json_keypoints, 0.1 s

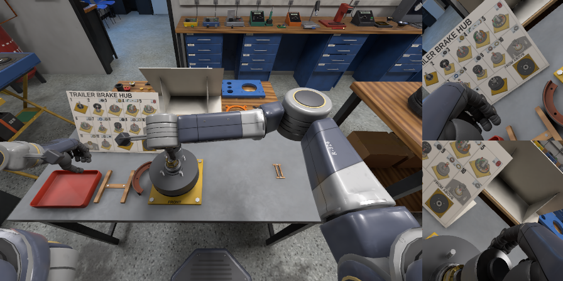R 449 133 230, 0 0 -100, 99 15 0, 53, tips 15 13 124, 24 81 125, 6 81 125, -11 43 56, -22 42 51. L 382 412 237, 0 0 -100, -100 0 0, 22, tips 15 -28 124, 21 -65 126, 4 -66 125, -13 -66 122, -28 -68 109. Base. Head 0 50. Camera 110 3 680, 64 0 -77, 0 -100 0
{"right": {"points": [448.1, 133.4, 350.3, 412.6, 127.6, 230.2, 484.6, 138.7, 230.5], "thumb": [15.4, 13.1, 124.3], "index": [23.7, 80.9, 125.2], "middle": [6.4, 81.0, 125.2], "ring": [-10.5, 43.2, 55.5], "little": [-22.0, 41.6, 50.6]}, "left": {"points": [382.1, 411.8, 356.7, 361.1, 412.3, 236.7, 403.0, 412.1, 236.6], "thumb": [14.9, -28.5, 124.5], "index": [20.9, -65.2, 125.6], "middle": [4.0, -65.6, 125.1], "ring": [-12.8, -65.9, 121.6], "little": [-27.6, -68.0, 109.2]}, "base": [0.0, 0.0, 0.000], "head": [-0.001, 0.871]}

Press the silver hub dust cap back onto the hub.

{"right": {"points": [439.4, 148.4, 346.9, 411.1, 144.1, 226.7, 468.6, 154.0, 227.0], "thumb": [16.2, 29.2, 122.1], "index": [22.7, 72.8, 124.3], "middle": [6.3, 71.6, 123.4], "ring": [-10.3, 42.7, 55.6], "little": [-21.4, 41.2, 51.4]}, "left": {"points": [382.2, 411.5, 356.9, 361.1, 412.0, 236.9, 403.1, 411.9, 236.9], "thumb": [15.4, -28.4, 124.7], "index": [20.8, -65.0, 125.9], "middle": [4.0, -65.7, 125.5], "ring": [-12.8, -65.9, 121.7], "little": [-27.5, -67.9, 109.1]}, "base": [-0.1, -0.1, 0.000]}
